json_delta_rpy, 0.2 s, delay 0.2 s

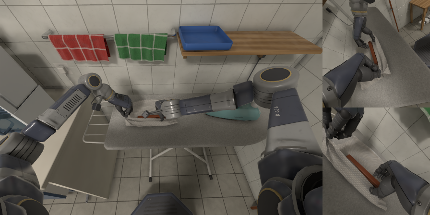R 532 -27 921, 6 1 -100, 98 21 6, 36, tips 15 19 125, 21 71 126, 4 71 125, -12 71 121, -28 73 109. L 525 156 951, -1 10 -99, -9 99 10, 0, tips 15 -42 126, 22 -50 126, 6 -50 126, -13 -46 122, -28 -49 109. Base. Camera 112 -4 1494, 64 -4 -77, -7 -100 0

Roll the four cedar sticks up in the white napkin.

{"right": {"position": {"x": 0.8, "y": -2.7, "z": 10.4}, "rotation": {"roll": -0.4, "pitch": 0.5, "yaw": -0.4}, "grip": 0.35}}
